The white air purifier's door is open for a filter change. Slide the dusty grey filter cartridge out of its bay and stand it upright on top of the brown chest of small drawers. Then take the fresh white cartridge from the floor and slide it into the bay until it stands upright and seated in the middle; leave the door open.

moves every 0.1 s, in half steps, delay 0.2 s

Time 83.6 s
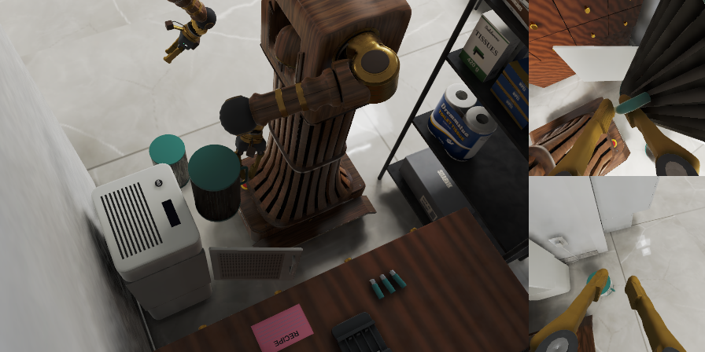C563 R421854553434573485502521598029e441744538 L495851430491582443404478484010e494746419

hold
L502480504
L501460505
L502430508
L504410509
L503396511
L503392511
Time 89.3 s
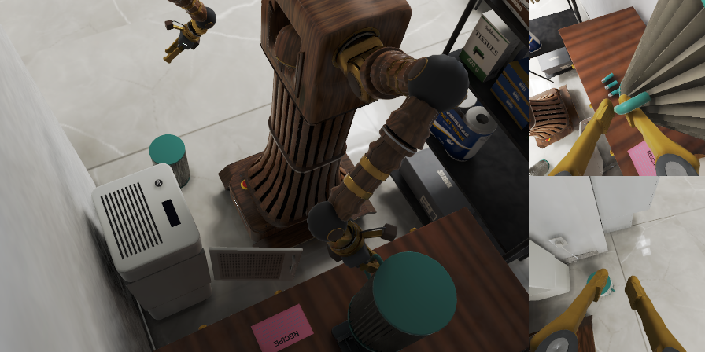C563 R421853553434573485502521598029e441744538 L568756331556583495524478405010e577660381

L608510519496468495500e448504494
L606516527498468496500e446508488
L602520532498468496500e446514481
L602524536497470498500e461518476
L594522534497472498500e481522474
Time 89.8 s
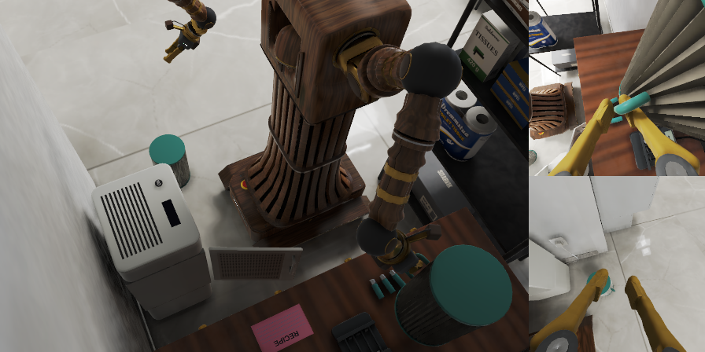C563 R421853553434573485502521598029e441744538 L590759334556583509546478414010e573659382

L577518531497476498500
L555512522498484496500
L530504511498492496500
L513500506
L505496503
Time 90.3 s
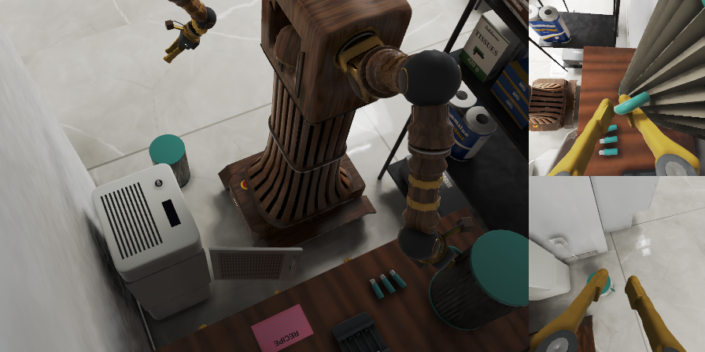C563 R421853553434573485502521598029e441744538 L607764340553583518560478423010e575661380

hold
hold
L503506499
L503518499499500497500
L503532499
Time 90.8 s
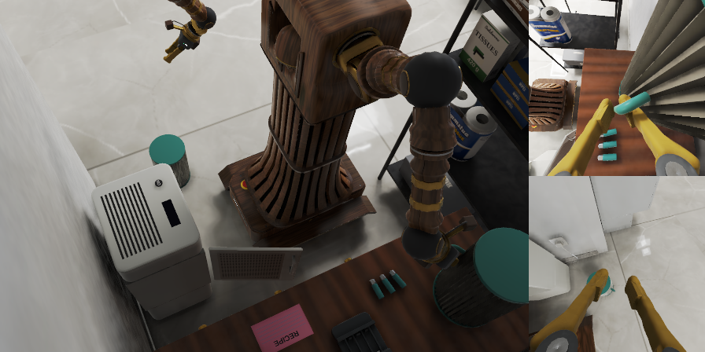C563 R421853553434573485502521598029e441744538 L607765340554582518561477424010e575661379

L503538502
L503534502
L503526502
L502514501
hold
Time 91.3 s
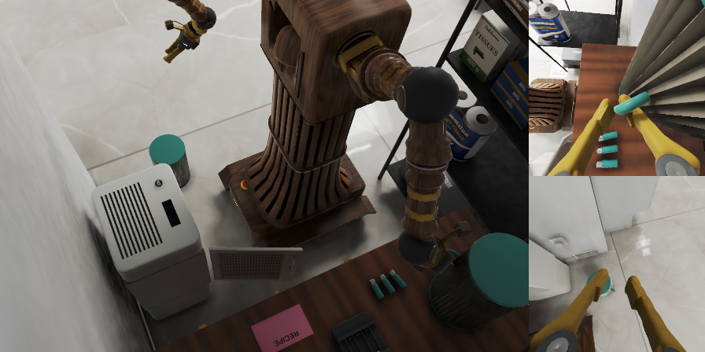C563 R421853553434573485502521598029e441744538 L607772340554582519561478424010e574665375

hold
hold
L504500500500500500517
hold
hold
